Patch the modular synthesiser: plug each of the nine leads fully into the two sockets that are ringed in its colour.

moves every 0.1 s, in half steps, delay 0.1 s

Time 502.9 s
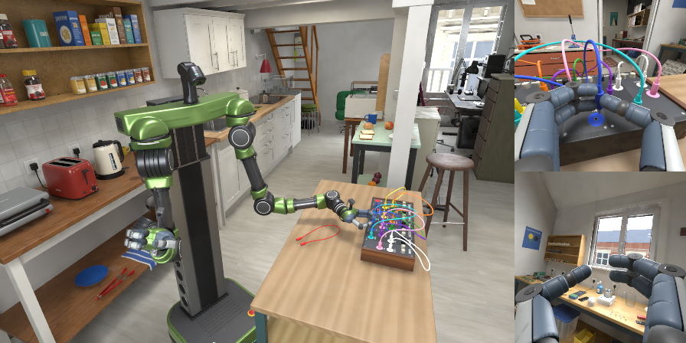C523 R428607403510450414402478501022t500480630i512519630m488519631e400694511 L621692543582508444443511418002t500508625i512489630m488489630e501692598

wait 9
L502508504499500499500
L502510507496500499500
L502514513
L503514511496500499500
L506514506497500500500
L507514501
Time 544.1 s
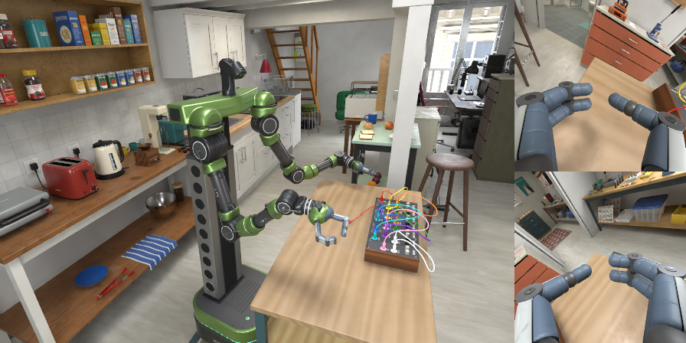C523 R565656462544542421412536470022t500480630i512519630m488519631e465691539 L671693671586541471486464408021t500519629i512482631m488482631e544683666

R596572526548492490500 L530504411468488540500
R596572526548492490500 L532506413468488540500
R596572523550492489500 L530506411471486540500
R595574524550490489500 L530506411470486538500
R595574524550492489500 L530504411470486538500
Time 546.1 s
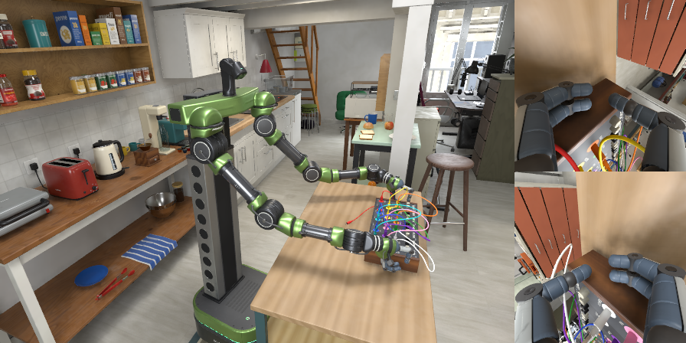C523 R633707490566575500426566514022t500480630i512519630m488519631e503667526 L688707607543575449558434452021t500519629i512482631m488482631e565671645

hold
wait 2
R498502501 L495496496
R502500506 L492496491
R503500508 L490496488
R504500509 L490498488
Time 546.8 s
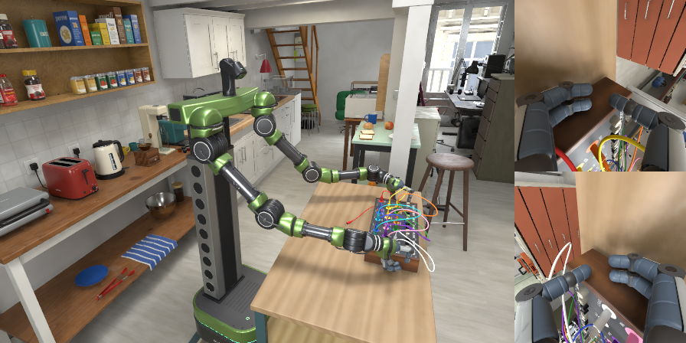C523 R633707491567575500426566514022t500480630i512519630m488519631e503667527 L687707606543574449558434452021t500519629i512482631m488482631e565671644

R501502509 L491498489
R501500509 L490498488
R500500512 L487498487
R497500514m500499500 L483498489
R492502517 L477500491498500501500
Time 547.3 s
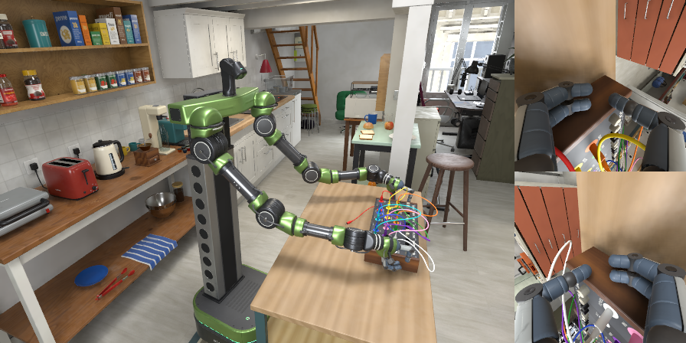C523 R634707491566575499426566513022t500480630i512519630m488519630e503667527 L687707606543575449558434452021t500519629i512482631m488481631e564672644

R485502521 L472500494
R482500524 L466500496
R480500525 L466500499
R479500526 L466500499
R480502525m500500501 L466500499
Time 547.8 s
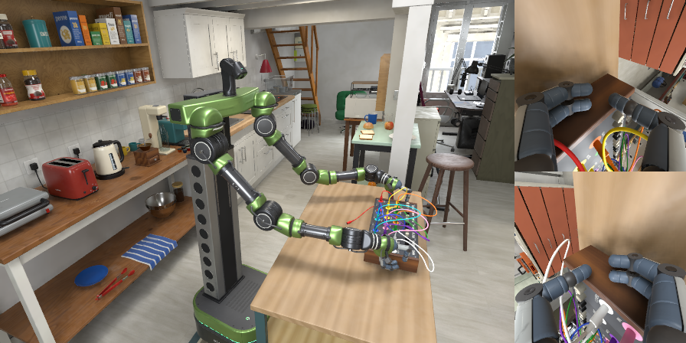C523 R631707492566575499426566513021t500480630i512519630m488518630e499671529 L684707607544574449558434452021t500519629i512482631m488482630e560675645

R483502525 L467502497
R485502524 L471500495
L477502494
hold
R499502517
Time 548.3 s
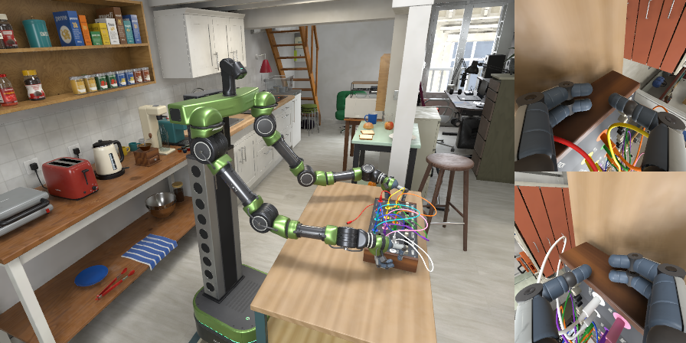C523 R627707494566575499426566513021t500480630i512519630m488518630e496674530 L681707609544574449558434452021t500519629i512482631m488482630e557677646

Rm500500501 Lm500500501
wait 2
Rm500499501
L489500486
R504504517 L487500484
R503504519 L485500484m500500502
R501504521m500498501 L483502485
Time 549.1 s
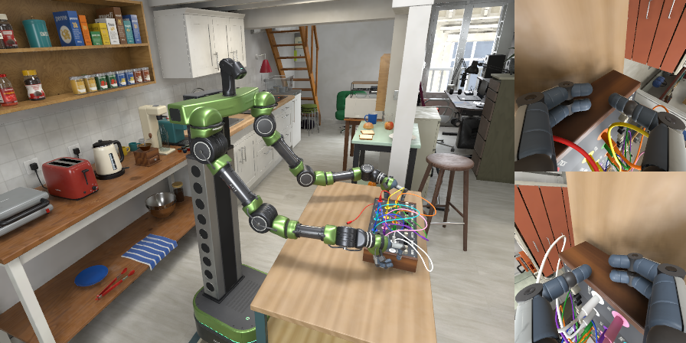C523 R627707495566575499426566513022t500480630i512519630m488519631e496674530 L680707609544574449558434452021t500519629i512482631m488481630e557677646

R496504524 L479502485
R492504524 L475502488
R487504528 L470502491
R484502530m500499500 L467502493
R482502531 L465500494
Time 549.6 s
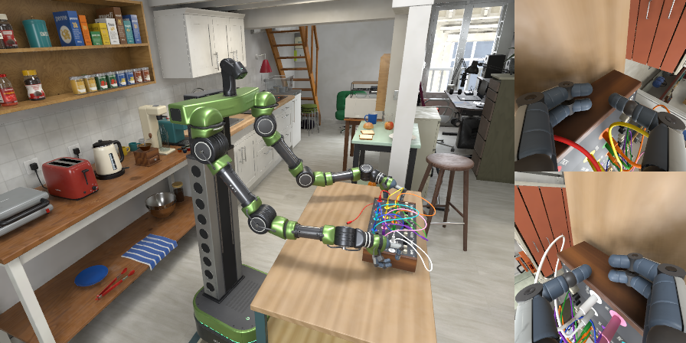C523 R625707495566575499426566513021t500480630i512519630m488518631e493676532 L678707610544575450558434452020t500519629i512482631m488482631e555679646

R484502530 L467500493
R487504528m500500501 L468502492
R490504525m500500501 L473502491
Lm500500499
Rm500501500 Lm500500499
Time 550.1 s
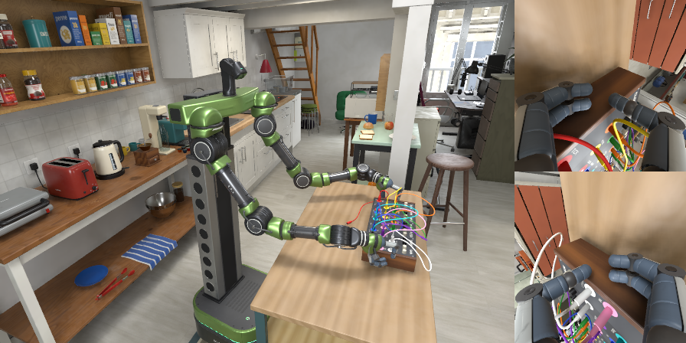C523 R622707497567575499426566513021t500480630i512519630m488518631e490679533 L675707612544575450558434452021t500519629i512482631m488481631e552681647

Rm500501500 Lm500501500
Rm500499500
L487502484
hold
R504504517 Lm500502501
hold
R498502508m500497501 L491498494m500503501
R486496485 L498494516
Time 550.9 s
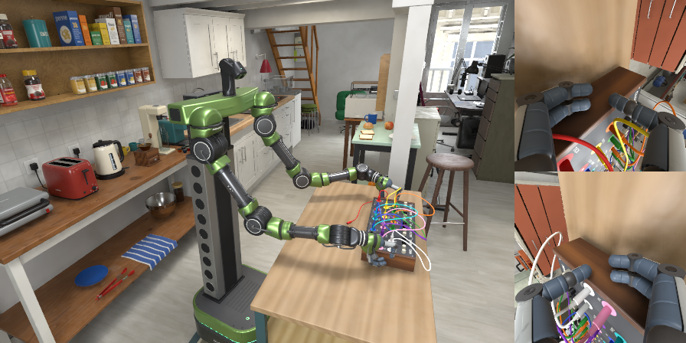C523 R621707498566575499426566513022t500480630i512519630m488520630e490679533 L675707612543575449558434452021t500519629i512482631m488481631e552681647

R470486462502502499500 L500480543
R450468442496504501500m500497500 L489456574
R433452434487504502500m500500499 L466434587501500502500m500500499
R422442443474504505500m500501500 L433422577506502506500m500499499
R418436451464506507500 L406420557511506510500
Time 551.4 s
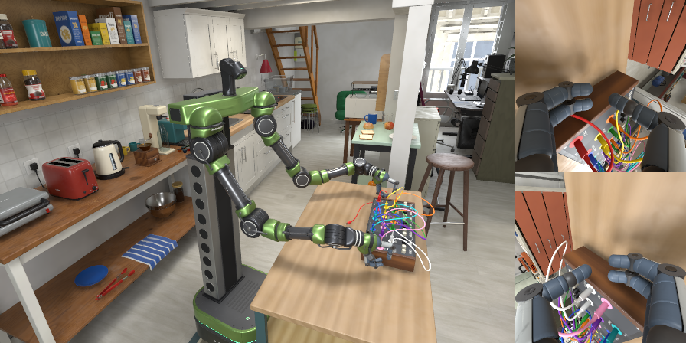C523 R612700489566575495426566510021t500480630i512519630m488517631e485682532 L671698624542575449558435452020t500519629i512482631m488483631e550682651

R414432460456508509500m500501500 L388422537516510513500m500499500
R414428463454508511500 L377428520518512517500
R413428468453508512500 L371436503519512519500
R411428470453508512500 L367446486518512520500
R409428471452508510500 L367456465519512519500
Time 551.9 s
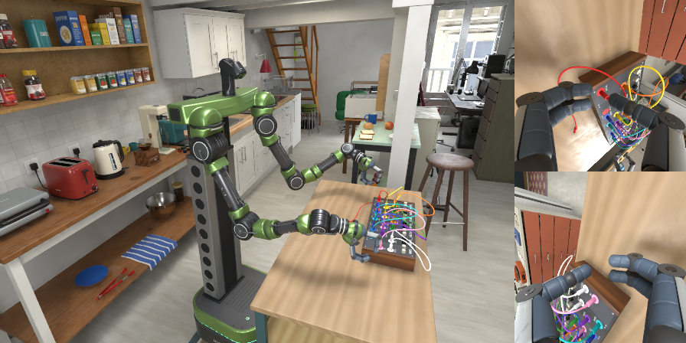C523 R595685481560573468421561494021t500480630i512519630m488518631e476687535 L647684629531584456561447441020t500519629i512482631m488482630e541686652

R409428471452508510500 L372468443519512519500
R410430472452508510500 L379484421519512519500
R412430471453508509500 L387496407518514520500
R412430471453508509500 L395508397518514520500
R411430470452508510500 L405516390519514519500
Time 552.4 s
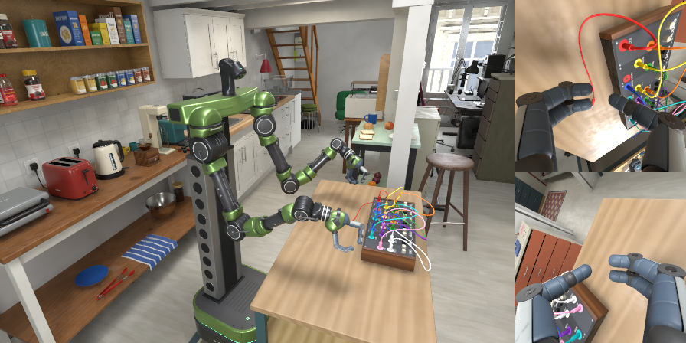C523 R577670475553562442417551479021t500480630i512519630m488518631e468690539 L623681615517592465561463430020t500519629i512482631m488482630e534689646

R409430471452508510500 L421520382519512519500
R409430471452508510500 L433522374519512519500
R409430471453508512500 L440528372519512519500
R411430470453508512500 L450544382519512519500
R412432471452508510500 L462574408516512518500
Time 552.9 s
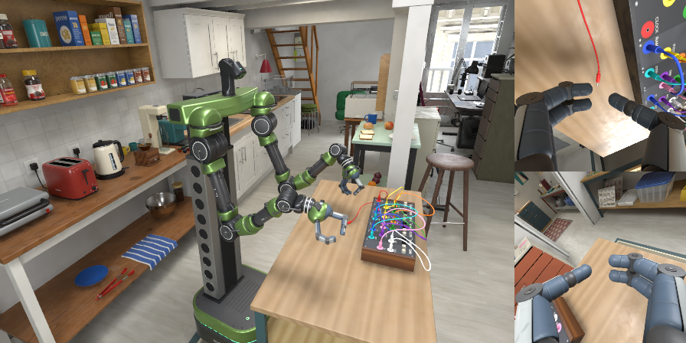C523 R559655469545542421412536469021t500480630i512519630m488518631e460692542 L609686591502597478558481421020t500519629i512482631m488482630e533689636

R411432470452508510500 L474600438515512516500
R411432470452508510500 L483614463514510515500
R411430470452508510500 L490608480513508513500
R411432470452508510500 L495592489
R410432468452508510500 L497570495505504504500
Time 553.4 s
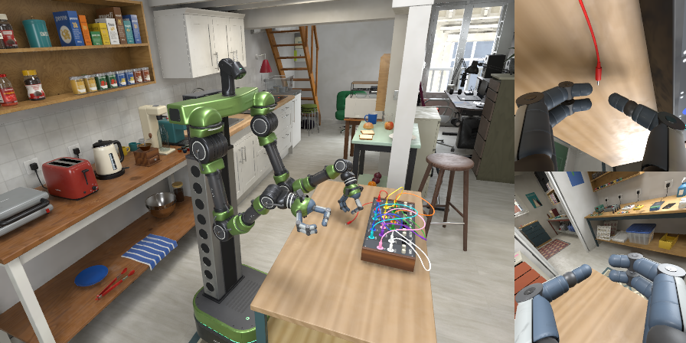C523 R542640463539516409408518464021t500480630i512519630m488518631e453694545 L605706582490599488554495416020t500519629i512482631m488482630e530690634

R410432468452508510500 L496542498
R409432466452508510500 L497520499
R409432466452508510500 L497506499
R409432466452508510500
R409432466452508510500
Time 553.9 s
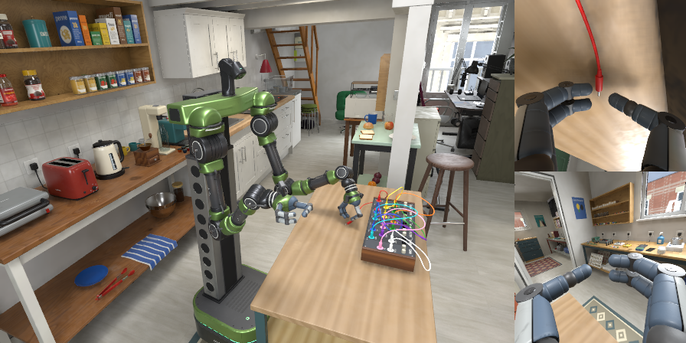C523 R524625457534487407406499466021t500480630i512519630m488518631e448694547 L605711582490599489553496415020t500519629i512482631m488482630e528691635

R409434466452508510500
R409432466451508508500
R410434468452508507500
R414436470455508508500
R426448474462508508500
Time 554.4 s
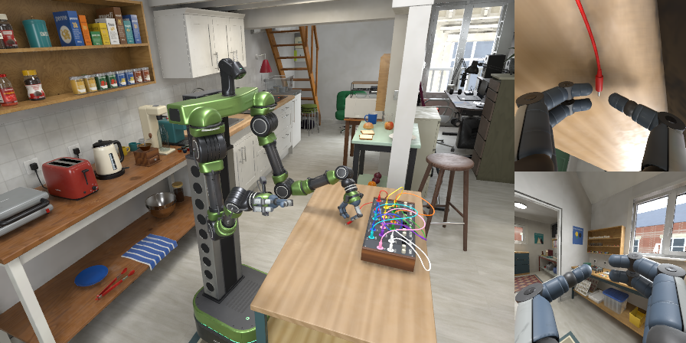C523 R506610450531459414405483474021t500480630i512519630m488518631e446694545 L605711582490599489553496415020t500519629i512482631m488482630e528691635

R450466482474506505500
hold
hold
hold
hold
hold
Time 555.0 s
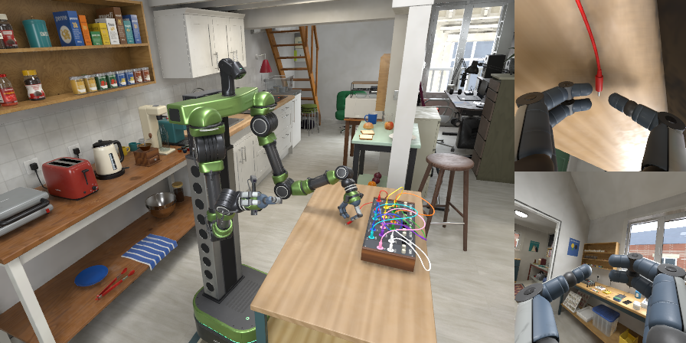C523 R500605449529450418405478479021t500480630i512519630m488518631e446694543 L605711582490599489553496415020t500519629i512482631m488482630e528691635

hold
L496500498
R498504497 L493498497
R497506495 L492496495
hold
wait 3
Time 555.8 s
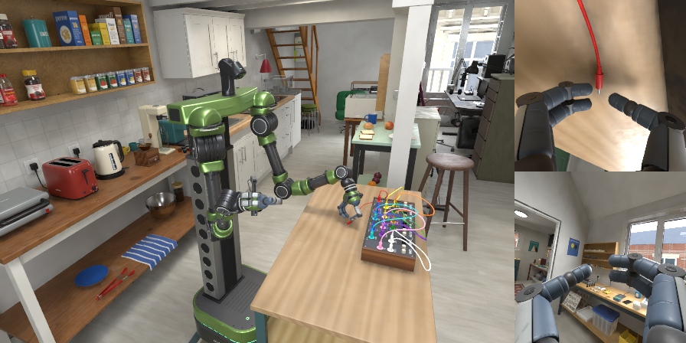C523 R501606448529450418405478479021t500480630i512519630m488518631e446694543 L605711582490599489553496415020t500519629i512482631m488482630e528691635

L498502501500498500500
L501504502500496500500
L503506505500494500500
L506508506502492499500
L506510506501492497500
L505512504501492497500
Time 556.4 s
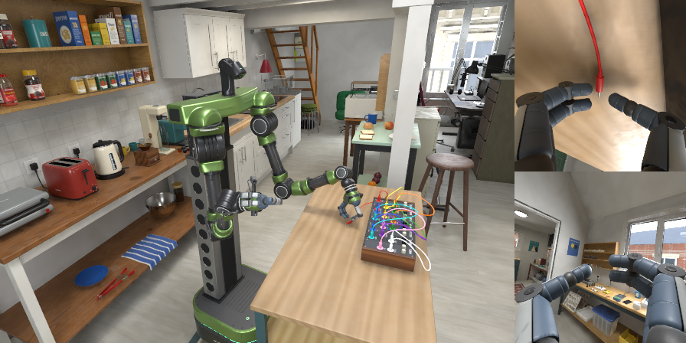C523 R501606448529450418405478479021t500480630i512519630m488518631e446694543 L606712583490599489557496418020t500519629i512482631m488482630e528691635

L503512505499492498500
L502514503500492500500
L499514503
L498514501502496499500
L497514499
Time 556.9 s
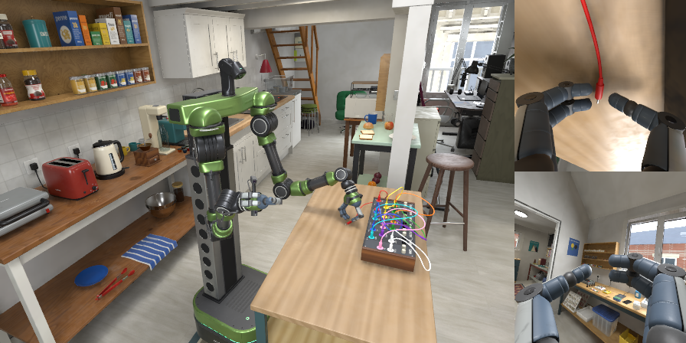C523 R501606448529450418405478479021t500480630i512519630m488518631e446694543 L607714584491599488560496420020t500519629i512482631m488482630e526691636

L496514498
L496516498
L499516498
L499514498
L497514499
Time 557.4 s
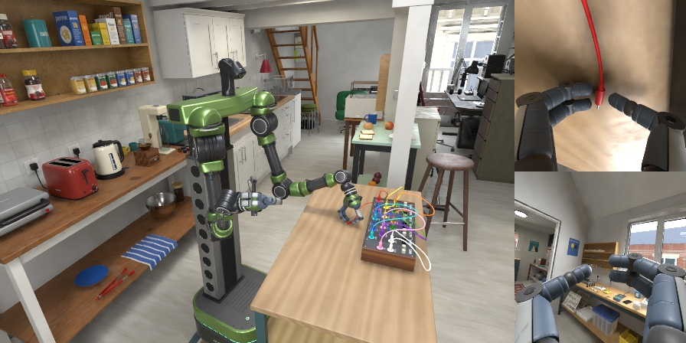C523 R501606448529450418405478479021t500480630i512519630m488518631e446694543 L607717583492599488561496421020t500519629i512482631m488482630e525691636

L497514499
L497516499
R494502499 L497500499
Li500499502
Lt500500501
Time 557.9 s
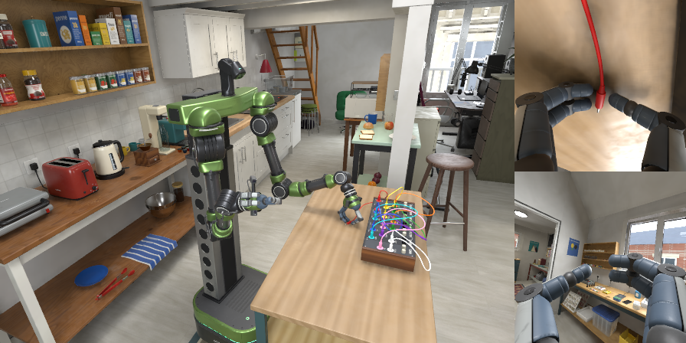C523 R500606448529450418405479479021t500480630i512519630m488518631e446694543 L607718584492599489561496421020t500519629i512482630m488482630e525692636

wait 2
L497500499i500498502
R496504498
L499504498
hold
L497506499
hold
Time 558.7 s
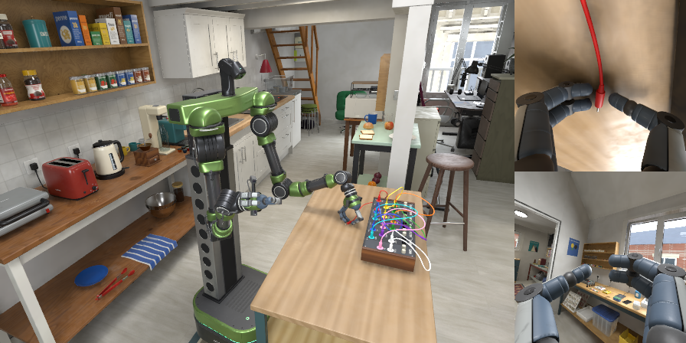C523 R500606448529450418405479479021t500480630i512519630m488518631e446694543 L607718584492599488561496421020t500519630i512482630m488482630e525691636

hold
Lt500499500i500499502m500501500
Lt500495500i500504501m500505500
Lt500495500
Lt500495500i500505501m500505500
Lt500495500i500505501m500505500
Lt500495500i500505500m500505500
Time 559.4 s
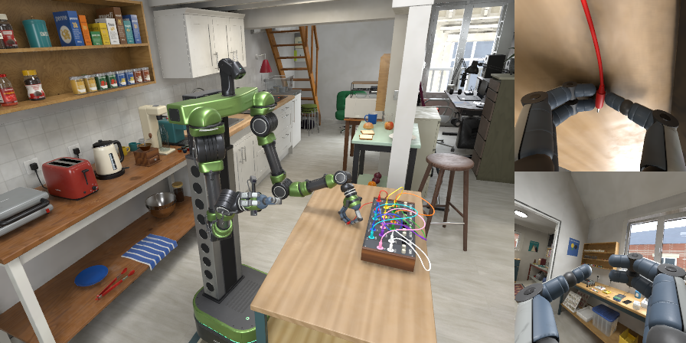C523 R500606448529450418405478479021t500480630i512519630m488518631e446694543 L607718584492599489561496421009t500513630i512487630m488488631e525692636

Lt500499500i500505500m500501500
Lt500495496i500503498m500504497
Lt500486489i500509494m500511493
Lt500479482i500515490m500517489
Lt500479483i500517490m500518489
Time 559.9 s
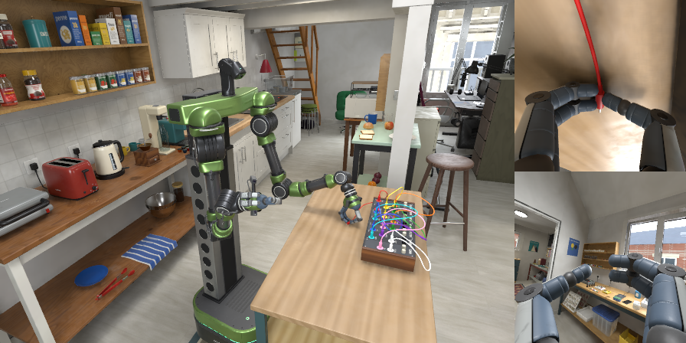C523 R500606448529450418405478479021t500480630i512519630m488518631e446694543 L607718584492599488561496421003t500509626i512489629m488489630e525692636

L496498498
L496490498t500482487
L498480497i500517489
L499470498
L497462499
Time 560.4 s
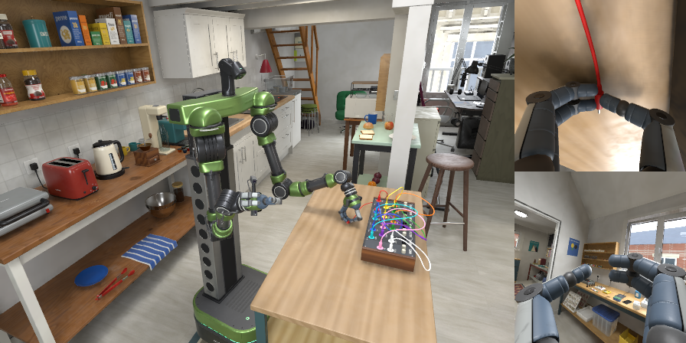C523 R500606448529450418405478479021t500480630i512519630m488518631e446694543 L607716583492599488561496421002t500508626i512489630m488489630e526691636

L497460499
L497460499
L497466499
L497474499
hold
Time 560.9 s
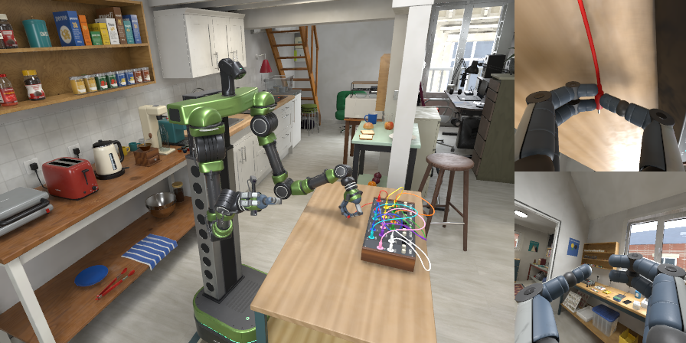C523 R500606448529450418405478479021t500480630i512519630m488518631e446694543 L607709584492599488561496421002t500508626i512489630m488489630e528691635

hold
hold
hold
L504482509502504496500
L510464520506508491500
L517448530512514482500
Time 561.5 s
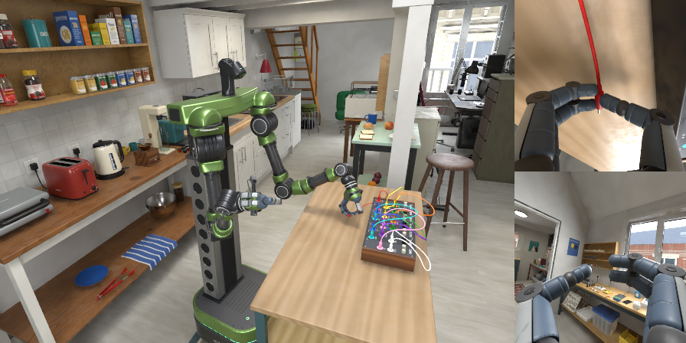C523 R500606448529450418405478479021t500480630i512519630m488518631e446694543 L607706584493599489560496420002t500508626i512489630m488489630e529690634

L518444531519520474500
L519442533523526469500
L519442533523528466500
L519442533525528465500
L520442535525528465500
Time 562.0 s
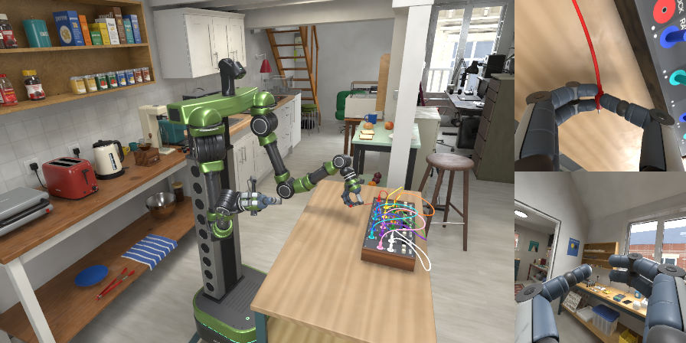C523 R500606448529450418405478479021t500480630i512519630m488518631e446694543 L612695591511599501546496411002t500508626i512489630m488489630e532689633

L521440536525530465500
L526438540524530463500
L538432547521530463500
L549424557518530462500
L561416565514530462500
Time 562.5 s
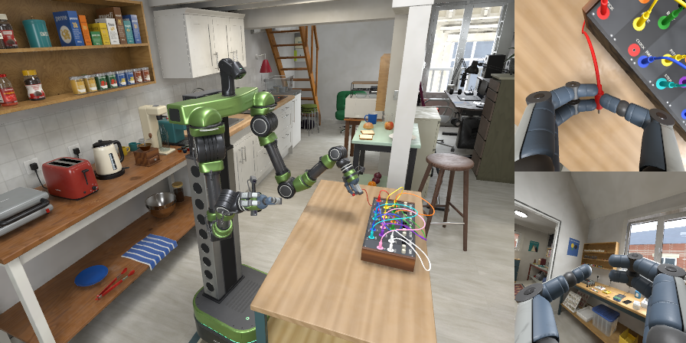C523 R500606448529450418405478479021t500480630i512519630m488518631e446694543 L619682600537592512526502404002t500508626i512489630m488489630e534688633

L570410571510530465500
L580410572509530466500
L588410569507530467500
L599416560507530467500
L609422546505530468500
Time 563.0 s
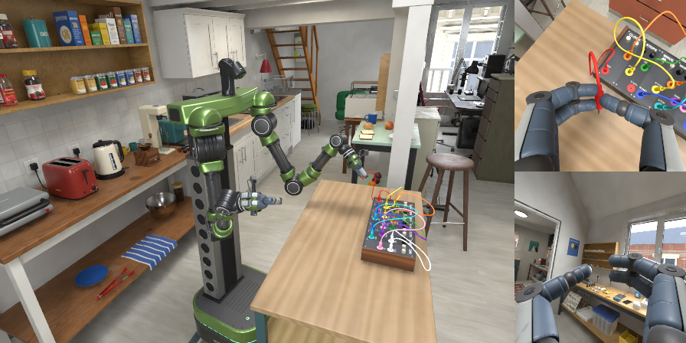C523 R500606448530450419405478479021t500480630i512519630m488518631e446694543 L635664614560579507506504400002t500508626i512489630m488489630e546684638

L618430528504530469500
L626438511500530471500
L632448493499528472500
L632458476497528473500
L629468457497528473500
